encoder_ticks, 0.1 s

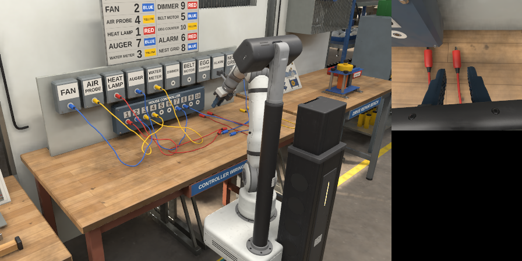R joints 37 14 99 32 45 -60, 576 -279 69, 56 5 -83, 9 -100 0, 30. Torso joints 213. Base. Camera -616 932 661, 68 -61 -40, -67 -75 1
2464,2203,3176,2408,2561,1368,30,213,0,0,2048

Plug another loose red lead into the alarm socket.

2448,2237,3179,2424,2519,1356,30,213,0,0,2048
